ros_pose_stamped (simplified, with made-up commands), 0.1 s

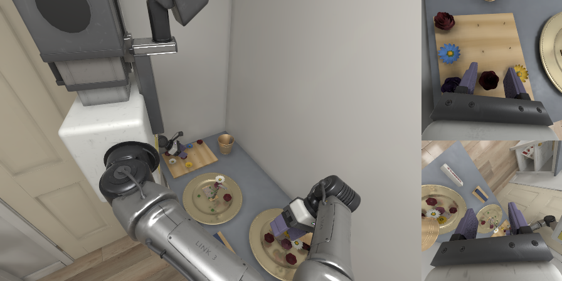R 413 -332 409, -58 2 -82, -81 11 58, 60. L 198 398 76, 74 -3 -67, -4 -100 0, 53. Base. Camera 151 -542 975, 17 73 -66, 97 -23 0
right_pose: {position: {x: 0.4134, y: -0.3321, z: 0.4091}, orientation: {x: 0.635, y: -0.711, z: -0.210, w: 0.219}}
right_gripper: {position: 0.0603}
left_pose: {position: {x: 0.1979, y: 0.3980, z: 0.0756}, orientation: {x: 0.913, y: -0.021, z: 0.408, w: 0.008}}
left_gripper: {position: 0.0525}
base: {forward: 0.0000, left: 0.0000, turn_left: 0.000}

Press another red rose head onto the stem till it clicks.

right_pose: {position: {x: 0.4134, y: -0.3322, z: 0.4093}, orientation: {x: 0.635, y: -0.711, z: -0.210, w: 0.219}}
left_pose: {position: {x: 0.1979, y: 0.3980, z: 0.0706}, orientation: {x: 0.913, y: -0.022, z: 0.408, w: 0.007}}
base: {forward: 0.0001, left: 0.0001, turn_left: 0.000}
